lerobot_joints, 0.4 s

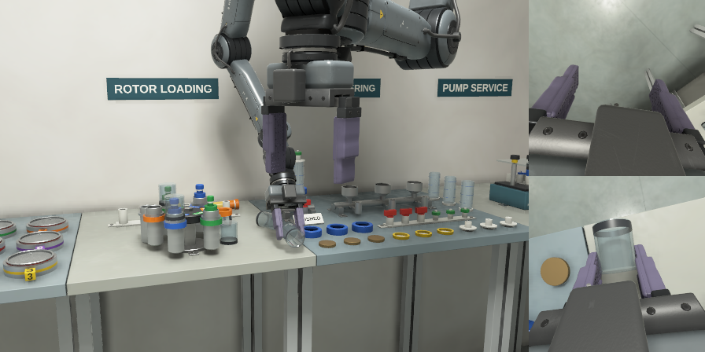R joints -11 33 -82 75 21 -8 13, 73 -103 39, 32 46 -83, 85 -53 4, 45. L joints 13 2 4 87 6 -100 -10, 505 294 301, 0 0 -100, 0 -100 0, 94. Torso joints 756. Base. Camera 957 655 394, -71 -68 -18, -69 72 0
{"right_j1.pos": -11.3, "right_j2.pos": 33.2, "right_j3.pos": -81.6, "right_j4.pos": 74.9, "right_j5.pos": 21.1, "right_j6.pos": -8.0, "right_j7.pos": 13.1, "right_grip.pos": 48, "left_j1.pos": 12.9, "left_j2.pos": 2.0, "left_j3.pos": 3.8, "left_j4.pos": 87.3, "left_j5.pos": 6.3, "left_j6.pos": -100.3, "left_j7.pos": -10.4, "left_grip.pos": 100, "t1.pos": 756.4, "forward.pos": 0.0, "left.pos": 0.0, "turn_left.pos": 0.0}

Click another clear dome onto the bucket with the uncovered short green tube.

{"right_j1.pos": -9.5, "right_j2.pos": 37.0, "right_j3.pos": -87.8, "right_j4.pos": 85.4, "right_j5.pos": 29.0, "right_j6.pos": -19.0, "right_j7.pos": -3.7, "right_grip.pos": 36, "left_j1.pos": 12.8, "left_j2.pos": 2.0, "left_j3.pos": 3.8, "left_j4.pos": 87.3, "left_j5.pos": 6.3, "left_j6.pos": -100.3, "left_j7.pos": -10.4, "left_grip.pos": 100, "t1.pos": 756.6, "forward.pos": 0.0, "left.pos": 0.0, "turn_left.pos": 0.0}
